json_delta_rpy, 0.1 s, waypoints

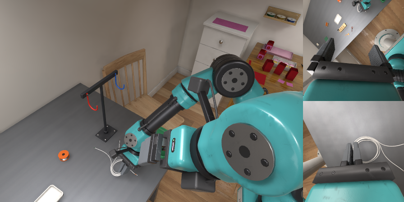R 646 -90 57, 24 49 -84, 89 -45 0, 4. L 471 92 536, 44 -25 -86, -88 -32 -35, 94. Camera 473 289 849, 17 -71 -69, -95 -31 9

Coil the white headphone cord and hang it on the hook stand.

{"right": {"position": {"x": 3.1, "y": -4.0, "z": 36.3}, "rotation": {"roll": 0.4, "pitch": -0.1, "yaw": 0.1}}, "left": {"position": {"x": -0.2, "y": 0.0, "z": 0.1}}}
